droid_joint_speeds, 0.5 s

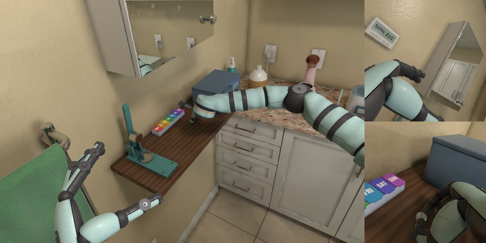R joints 100 56 -91 66 -146 86 -75, 722 -348 17, 50 9 -86, 18 -98 0, 5, tips 15 26 90, 15 50 92, 6 37 56. L joints 52 62 15 114 117 -50 81, 439 206 372, -3 -100 4, -91 1 -41, 81, tips 13 10 103, 18 -89 104, 3 -89 105. Torso joints 222. Camera 249 319 586, 51 -64 -57, -82 -56 -10

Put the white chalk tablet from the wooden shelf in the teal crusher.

[0.10, -0.12, 0.02, 0.20, -0.04, 0.03, 0.10, 1.00, 0.000, -0.002, 0.002, 0.000, 0.002, 0.002, 0.000, 0.000, 0.000, 0.00, 0.00, 0.00, 0.00, 0.00, 0.00, 0.00, 0.00, 0.000, 0.000, 0.000, 0.000, 0.000, 0.000, 0.000, 0.000, 0.000, 0.000]
